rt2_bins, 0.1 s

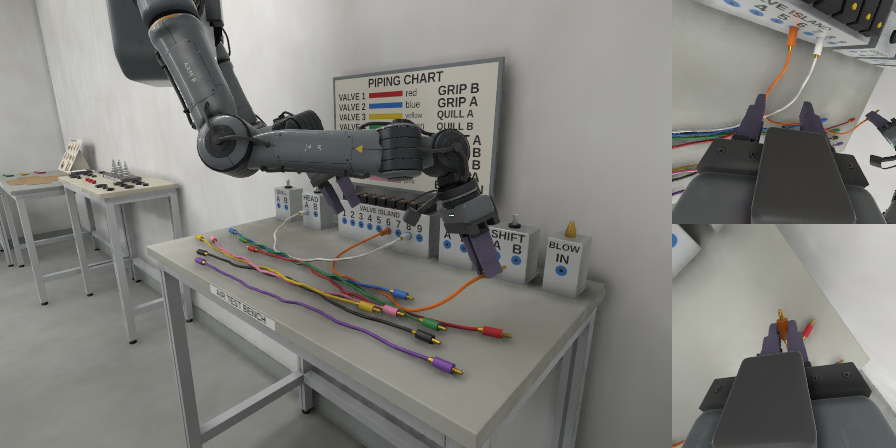R 566 -522 88, 33 -23 -91, 3 -97 26, 14. L 389 -174 134, 43 -20 -88, 52 -75 42, 50. Base. Camera 215 -1103 344, 15 95 -26, 99 -16 -3

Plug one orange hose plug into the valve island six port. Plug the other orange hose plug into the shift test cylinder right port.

0 114 113 126 138 130 109 254 128 128 128 128 128 128 118 128 128 128
